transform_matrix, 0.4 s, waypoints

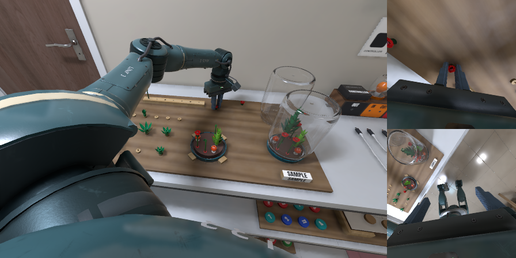R 408 -85 1274, 0 0 -100, 0 -100 0, 110. L 576 433 850, 0 0 -100, -96 27 0, 17. Base. Head 47 44. Camera 85 60 1295, 49 52 -70, 73 -69 0
right matrix: 1.000 0.000 0.000 0.408 0.000 -1.000 0.000 -0.085 0.000 0.000 -1.000 1.274; gripper: 0.110
left matrix: -0.272 -0.962 -0.001 0.576 -0.962 0.272 -0.001 0.433 0.001 0.000 -1.000 0.850; gripper: 0.017
base: 0.000 0.000 0.000
head: 0.816 0.770

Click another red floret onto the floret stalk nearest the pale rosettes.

left matrix: -0.272 -0.962 0.000 0.576 -0.962 0.272 -0.001 0.433 0.001 0.000 -1.000 0.859; gripper: 0.012
